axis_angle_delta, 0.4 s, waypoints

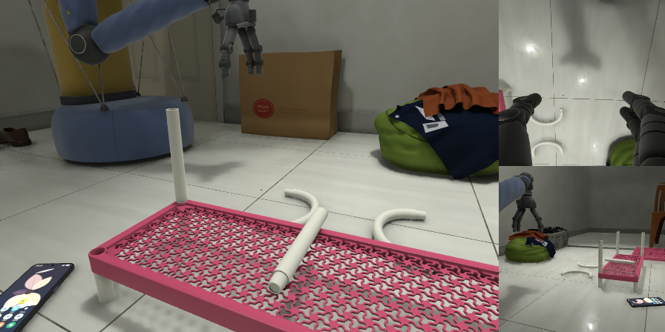R 622 -95 322, 0 0 -100, 3 100 0, 143, tips 0 -84 177, 15 82 179, -15 82 179. Camera 1091 -924 340, -45 83 -31, 88 47 -3

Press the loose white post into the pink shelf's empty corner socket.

position: 5.6 -7.3 0.0; rotation: 0.05 -0.03 -1.00 13.3; gripper: 11.5; thumb: 0.0 1.2 -0.1; index: 0.0 -1.8 -0.1; middle: 0.0 -1.8 -0.1
